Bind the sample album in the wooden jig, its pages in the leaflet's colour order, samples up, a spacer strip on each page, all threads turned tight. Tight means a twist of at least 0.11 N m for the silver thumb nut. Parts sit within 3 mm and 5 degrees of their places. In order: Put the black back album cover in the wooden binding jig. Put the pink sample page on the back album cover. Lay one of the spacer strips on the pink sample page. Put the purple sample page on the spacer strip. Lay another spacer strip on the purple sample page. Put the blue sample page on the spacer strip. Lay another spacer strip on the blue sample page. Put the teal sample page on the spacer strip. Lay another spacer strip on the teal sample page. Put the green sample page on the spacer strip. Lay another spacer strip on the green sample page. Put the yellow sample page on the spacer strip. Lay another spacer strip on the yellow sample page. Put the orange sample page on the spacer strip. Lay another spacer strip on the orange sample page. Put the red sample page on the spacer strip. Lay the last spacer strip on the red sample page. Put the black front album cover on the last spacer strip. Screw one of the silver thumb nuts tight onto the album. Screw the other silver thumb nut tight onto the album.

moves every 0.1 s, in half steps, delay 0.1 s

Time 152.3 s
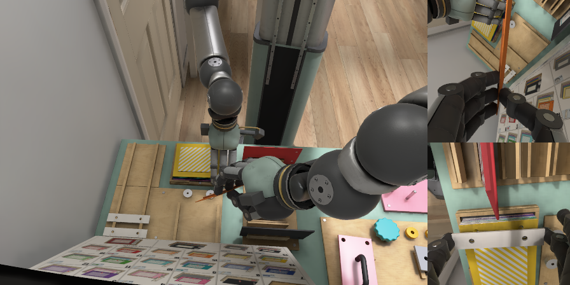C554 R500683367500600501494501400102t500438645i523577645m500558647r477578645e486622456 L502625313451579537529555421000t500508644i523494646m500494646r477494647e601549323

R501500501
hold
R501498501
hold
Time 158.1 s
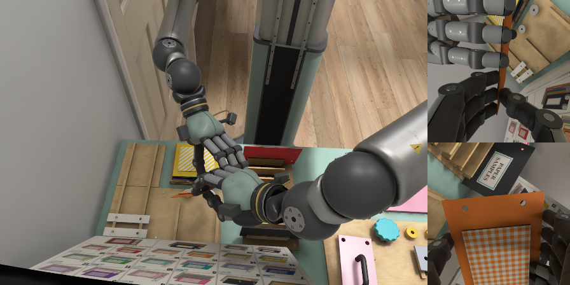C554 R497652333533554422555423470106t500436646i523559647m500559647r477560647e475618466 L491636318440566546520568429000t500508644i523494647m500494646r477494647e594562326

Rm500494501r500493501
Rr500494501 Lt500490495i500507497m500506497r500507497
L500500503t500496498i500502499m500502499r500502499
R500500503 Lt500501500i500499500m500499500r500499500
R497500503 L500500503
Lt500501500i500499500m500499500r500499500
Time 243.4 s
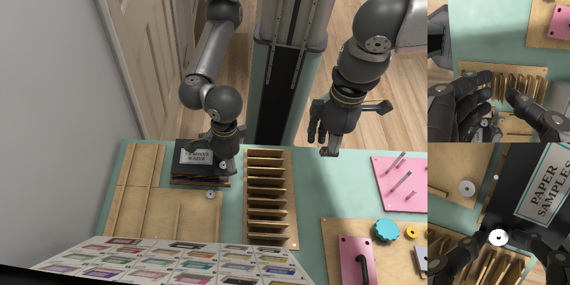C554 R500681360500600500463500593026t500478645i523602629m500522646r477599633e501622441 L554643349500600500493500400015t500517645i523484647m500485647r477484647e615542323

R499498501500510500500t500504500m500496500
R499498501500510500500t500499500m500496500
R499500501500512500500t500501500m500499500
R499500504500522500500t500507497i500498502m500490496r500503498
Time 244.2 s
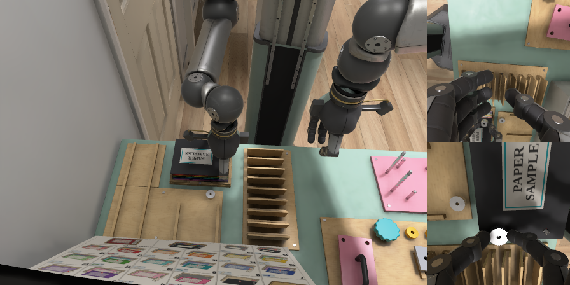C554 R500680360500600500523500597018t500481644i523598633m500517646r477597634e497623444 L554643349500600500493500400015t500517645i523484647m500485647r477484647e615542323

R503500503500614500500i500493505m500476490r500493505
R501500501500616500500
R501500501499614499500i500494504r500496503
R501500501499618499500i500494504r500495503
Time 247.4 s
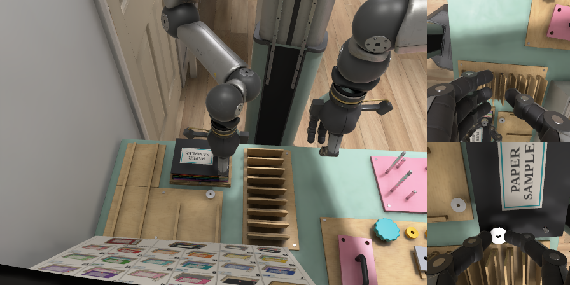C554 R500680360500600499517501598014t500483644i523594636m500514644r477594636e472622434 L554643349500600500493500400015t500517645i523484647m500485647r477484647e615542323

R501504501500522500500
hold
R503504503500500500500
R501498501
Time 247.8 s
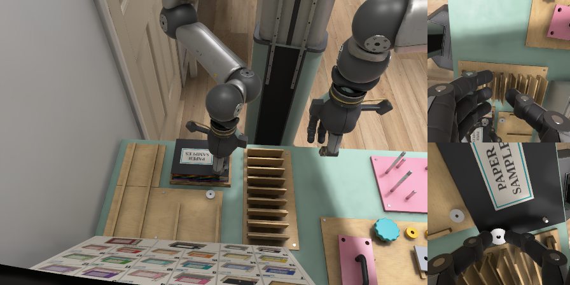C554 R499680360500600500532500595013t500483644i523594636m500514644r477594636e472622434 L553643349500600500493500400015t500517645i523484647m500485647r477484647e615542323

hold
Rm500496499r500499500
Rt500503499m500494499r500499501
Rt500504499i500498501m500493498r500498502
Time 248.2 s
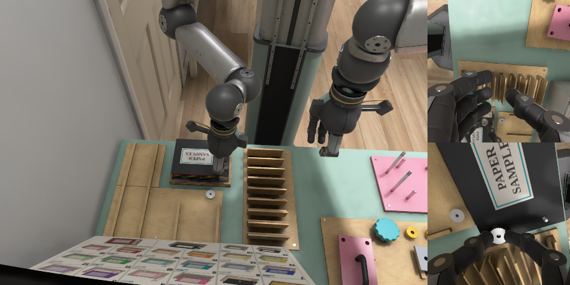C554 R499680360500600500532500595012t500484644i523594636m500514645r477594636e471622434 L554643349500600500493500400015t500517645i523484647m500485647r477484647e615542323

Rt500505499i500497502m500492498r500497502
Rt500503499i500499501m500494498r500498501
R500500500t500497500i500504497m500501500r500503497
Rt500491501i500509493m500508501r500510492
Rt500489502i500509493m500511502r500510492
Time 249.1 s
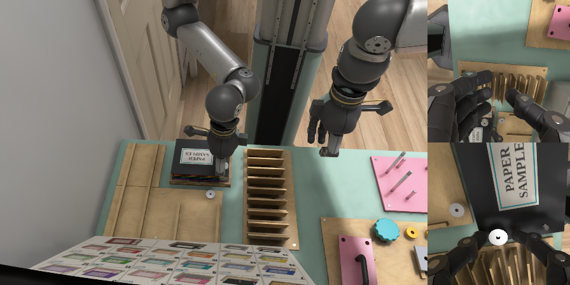C554 R499680360500600500496500600033t500474645i523602630m500525647r477602629e475622438 L554643349500600500493500400015t500517645i523484647m500485647r477484647e615542323

R500500500499386501500m500499500
R500498500499384501500
R500498500499386501500
R500500500500388500500
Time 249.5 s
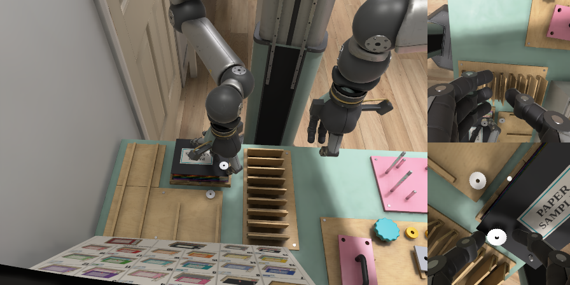C554 R499681360500600500421500561032t500474645i523603629m500524647r477603629e478623443 L554643349500600500493500400015t500517645i523484647m500485647r477484647e615542323

R501498501500396500500
R500498503499416499500
R501500501497444503500
R501504501497476509500
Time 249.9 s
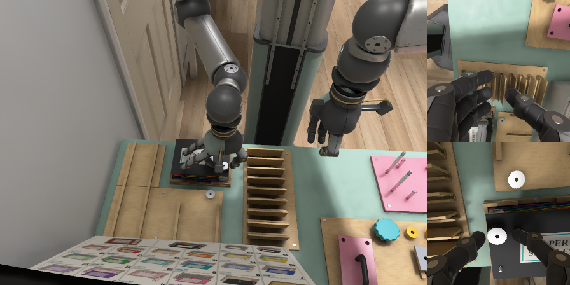C554 R500681360500600500400500494032t500474645i523603629m500524647r477603629e480623446 L554643349500600500493500400015t500517645i523484647m500485647r477484647e615542323

R499506501499494510500
hold
hold
R503500503
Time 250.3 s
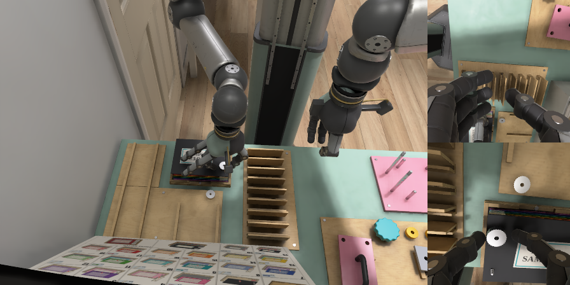C554 R499682360495600499401495488031t500474645i523603629m500523646r477603629e476623445 L554643349500600500493500400015t500517645i523484647m500485647r477484647e615542323

hold
R501498501500502500500t500503500m500497500
R503498503500504500500t500507500m500493500
R503496503500504500500t500510500
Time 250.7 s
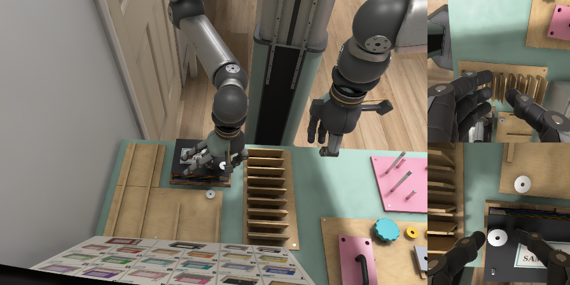C554 R500681360495600499401495489030t500475645i523603629m500523647r477603629e476623444 L554643349500600500493500400015t500517645i523484647m500485647r477484647e615542323

R501496501500504500500t500506498i500498501m500491497r500498501
R500498500500504500500t500514495i500494505m500479491r500495504
R499498501500504500500t500521490i500494505m500467483r500494505
R499498501499504499500t500523489i500494505m500465481r500494505
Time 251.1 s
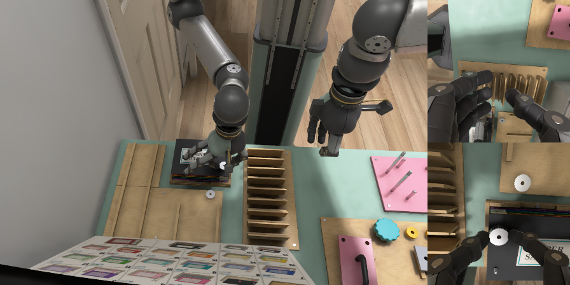C554 R500681360495600500400495492019t500481644i523599632m500518646r477600631e475623444 L554643349500600500493500400015t500517645i523484647m500485647r477484647e615542323

R500498500499504499500t500523489i500494505m500466482r500494505
R501498501500506500500i500493505r500493505
R501498501500512500500i500493504r500493504
R500498500500514500500i500493504r500493504
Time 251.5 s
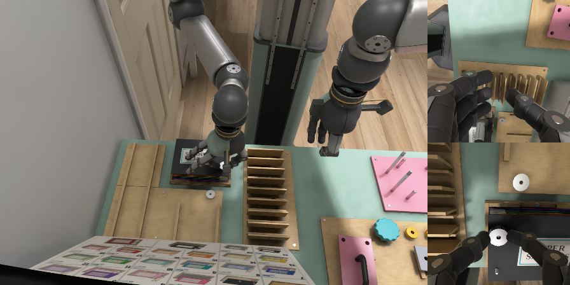C554 R500681360495600500400495496017t500481644i523592637m500517645r477592637e476623444 L554643349500600500493500400015t500517645i523484647m500485647r477484647e615542323

R500496500500514500500i500493504r500493504
R500496503500514500500i500493504r500493504
R500498503500514500500i500493504r500493504
R501498501500498500500i500493503r500493503
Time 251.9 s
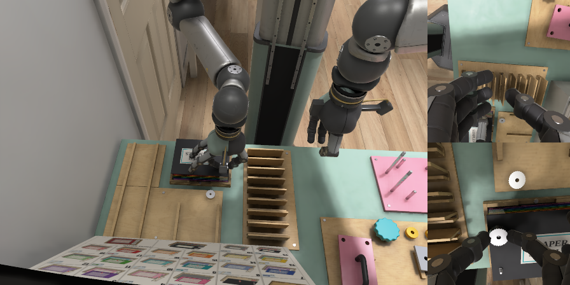C554 R500681360495600500400495507018t500482644i523584642m500517646r477584642e475623443 L554643349500600500493500400015t500517645i523484647m500485647r477484647e615542323

R501498501
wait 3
Rt500519491m500470485r500499501
R501496501t500508497m500487495r500500501
Rt500499500m500500501r500500499
Rm500501500r500500499
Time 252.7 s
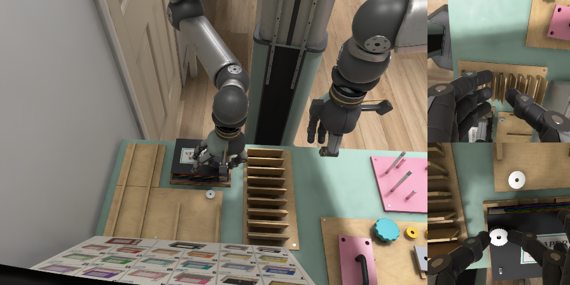C554 R500681360495600500400495504019t500481644i523578644m500518646r477578645e475623443 L554643349500600500493500400015t500517645i523484647m500485647r477484647e615542323

R500496503t500499500
R500492503t500499500m500500499r500501500
R500482503t500497500i500503499m500501499r500504499
R494474497t500493500i500508496m500506499r500507497
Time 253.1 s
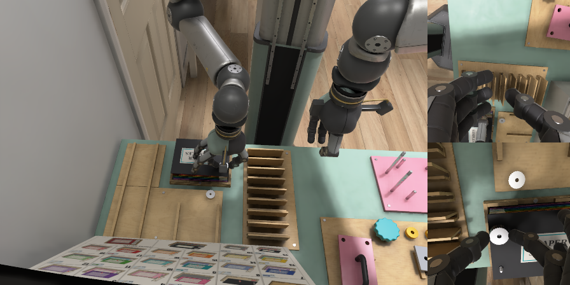C554 R500680360495600500400495504022t500480644i523578644m500520646r477579644e474622443 L554643349500600500493500400015t500517645i523484647m500485647r477484647e615542323

R465476475500498494500t500490500i500513493m500510500r500512494
R439486453498494490500t500491501i500514492m500509501r500513492
R453522439500494494500i500512492r500513492
R479550435500494497500i500510493r500511492
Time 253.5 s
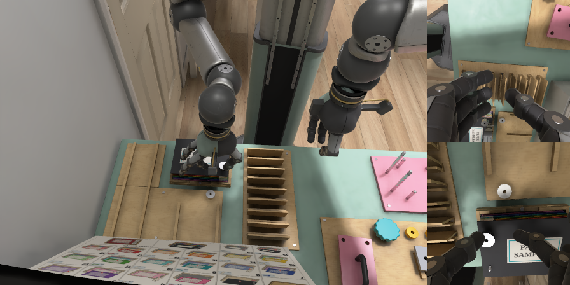C554 R492677352500600500400500502039t500471644i523591638m500528646r477591638e481623438 L554643349500600500493500400015t500517645i523484647m500485647r477484647e615542323

R492552456500494500500i500508494r500508494
R500540486r500506495
R500520500t500499500i500505496
R500506506r500503498
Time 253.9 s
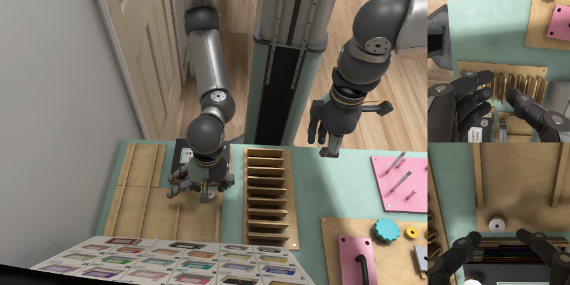C554 R491687344500600501400500499042t500469645i523600631m500529647r477601631e487623433 L554643349500600500493500400015t500517645i523484647m500485647r477484647e615542323

hold
hold
R500514497499498501500t500502500m500498500
R501526496t500505500m500495500
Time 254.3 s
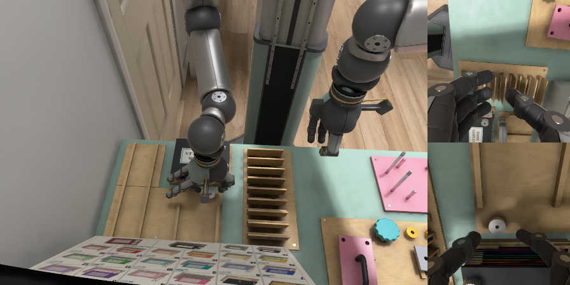C554 R490687345500600500400500499043t500469645i523603629m500529647r477603629e487623433 L554643349500600500493500400015t500517645i523484647m500485647r477484647e615542323

R503524497t500509500m500491500
R501516501t500511500m500489500
R500508503t500502500m500498500
R500502503t500505499i500498502m500493498r500498501
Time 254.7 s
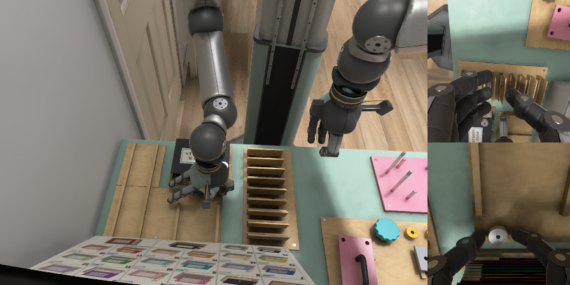C554 R491693344500600500400500498026t500477645i523603629m500521647r477603629e489623432 L554643349500600500493500400015t500517645i523484647m500485647r477484647e615542323

Rt500502500i500501500m500498500r500499500
Rt500505500m500496500r500500499
Rt500500501m500501500
R500498503500498500500t500503499i500499501m500495498r500500501
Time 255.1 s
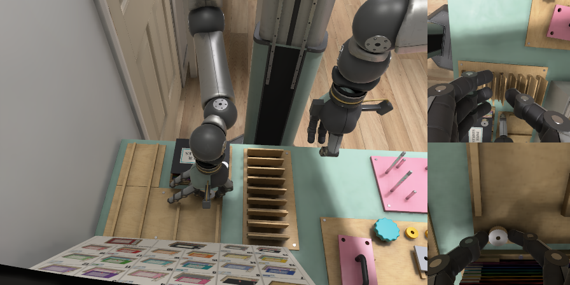C554 R491693344500600500400500498022t500479645i523603629m500519647r477601630e489623432 L554643349500600500493500400015t500517645i523484647m500485647r477484647e615542323

Rt500505497i500496503m500490496r500498502
Rt500508497i500493506m500487496r500495504
Ri500493506m500489496r500494505
Rt500508498i500494505m500489497r500492506
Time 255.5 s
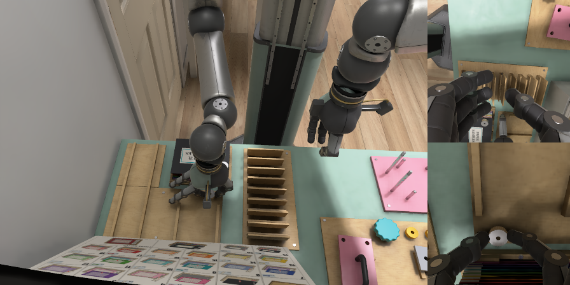C554 R491693344500600500400500497020t500479644i523598633m500517646r477597634e489623432 L554643349500600500493500400015t500517645i523484647m500485647r477484647e615542323

Ri500493505r500495504
R499492501500492500500i500494504r500496503
R499486501500478500500m500488496
R500480500500446500500i500496503
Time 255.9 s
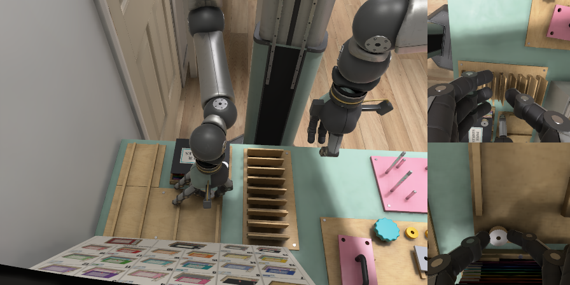C554 R491692344500600500400499492020t500480645i523590639m500517646r477589640e488623433 L554643349500600500493500400015t500517645i523484647m500485647r477484647e615542323

R501476501499416501500i500495503
R500466503499402501500
R499458504500400500500i500499500
R502454507500400500500i500499500
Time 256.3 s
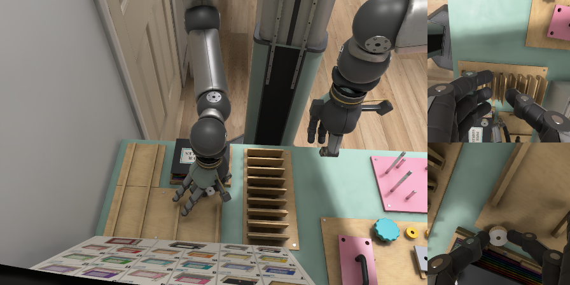C554 R491685344499600499425499434019t500480645i523585642m500517646r477589640e486623435 L554643349500600500493500400015t500517645i523484647m500485647r477484647e615542323

R506456514501400501500i500498501
R508460527501400501500i500496502
R511462535501400501500
R514470544503400500500
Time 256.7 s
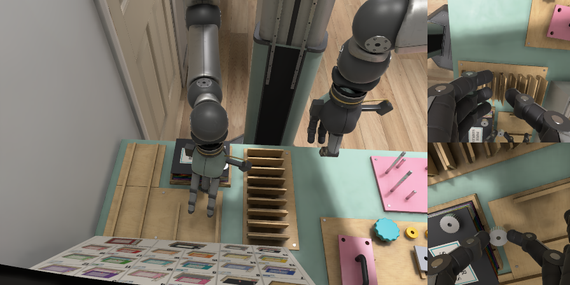C554 R492676348499600499492499400019t500480645i523583643m500517646r477589640e489623440 L554643349500600500493500400015t500517645i523484647m500485647r477484647e615542323

R515478548503400500500i500497501
R517486555501400501500
R520492557501400501500
R517496555501400499500i500498501
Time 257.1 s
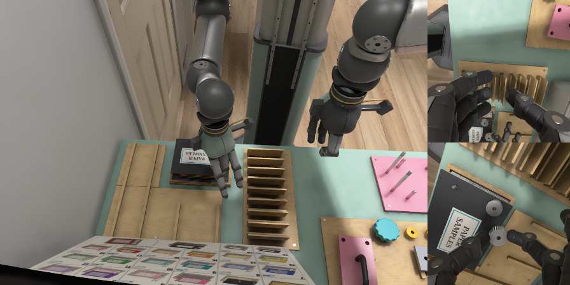C554 R496672359499600500564500423019t500480645i523579644m500517646r477589640e496623449 L554643349500600500493500400015t500517645i523484647m500485647r477484647e615542323

R515496551501400499500
R515496548501400501500
R515496545501400501500e537490522
R511498535500400500500e527492518
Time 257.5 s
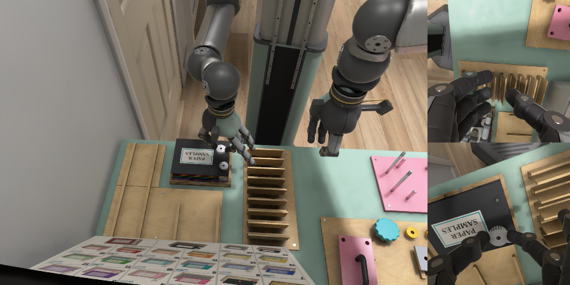C554 R499671369500600500599500488019t500480645i523578645m500517646r477589640e504620456 L554643349500600500493500400015t500517645i523484647m500485647r477484647e615542323

R508498527501402499500e517494514
R506498520501422501500e503496511
R505498515500444500500e500498511
R502498510500470500500
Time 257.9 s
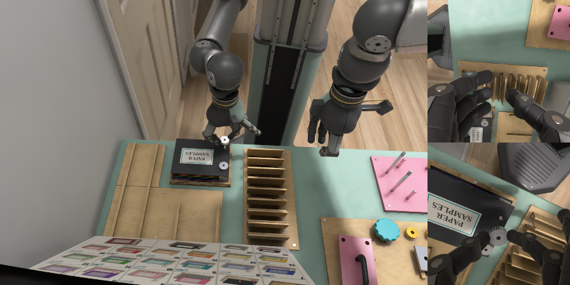C554 R501671375500600500585500552019t500480645i523578645m500517646r477589640e505619460 L554643349500600500493500400015t500517645i523484647m500485647r477484647e615542323

hold
hold
hold
R499516501501502496500
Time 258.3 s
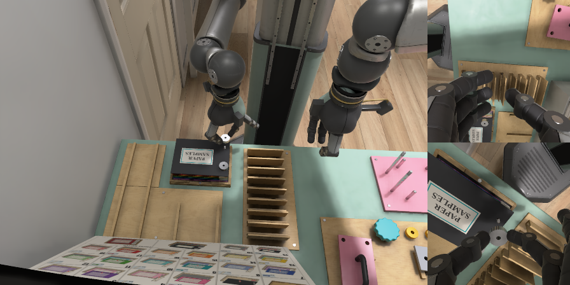C554 R501671375500600501581500559019t500480645i523578645m500517646r477589640e505619460 L554643349500600500493500400015t500517645i523484647m500485647r477484647e615542323

R497532503
R499532504500500497500
R500524503
R500518503
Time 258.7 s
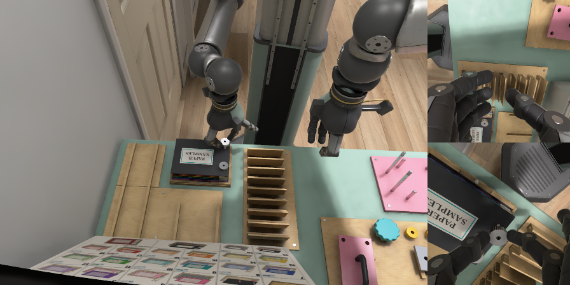C554 R501677376502600501581497558019t500480645i523578645m500517646r477589640e502620460 L554643349500600500493500400015t500517645i523484647m500485647r477484647e615542323

R499512501
R499510501
R499508501
hold
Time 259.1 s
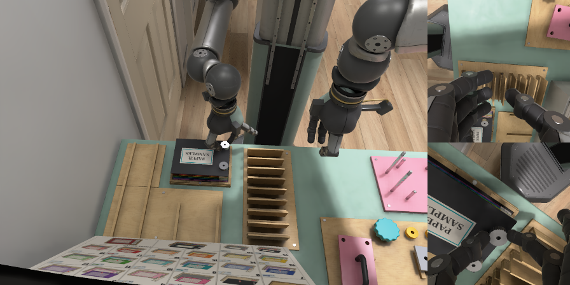C554 R501680376502600501581497558019t500480645i523578645m500517646r477589640e499620460 L554643349500600500493500400015t500517645i523484647m500485647r477484647e615542323

R501500501
hold
hold
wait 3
R501500501503546500500m500487495
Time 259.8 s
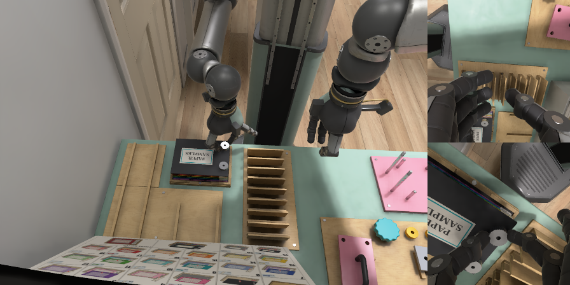C554 R501680376502600501581497558019t500480645i523578645m500517646r477589640e499620460 L554643349500600500493500400015t500517645i523484647m500485647r477484647e615542323

R500500500503592500500m500486494
R500500500501608501500
R500500500501610501500
R500500500501608501500
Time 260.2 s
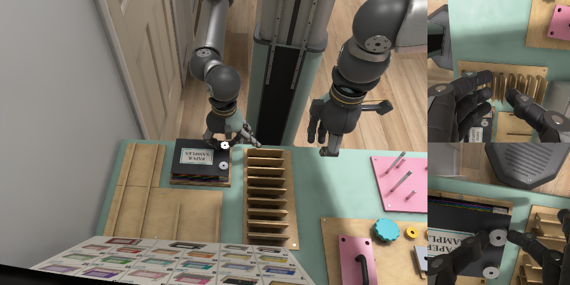C554 R501680376502600502600498497019t500480645i523578645m500517646r477589640e494620463 L554643349500600500493500400015t500517645i523484647m500485647r477484647e615542323

R500500500503608500500
R499500499503608500500
R499500499501610501500
R497500500501608501500
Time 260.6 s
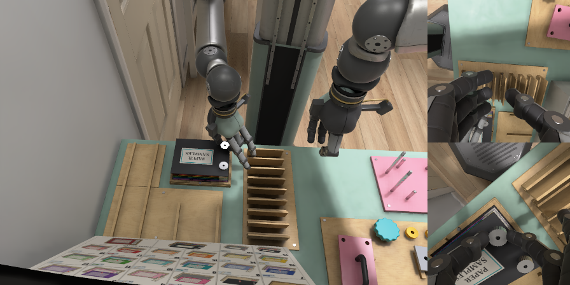C554 R501680375503600502565500424019t500480645i523578645m500516645r477589640e489620464 L554643349500600500493500400015t500517645i523484647m500485647r477484647e615542323

R497500500501610501500
R499500501503610500500
R499500501503608500500
R499500501501608501500
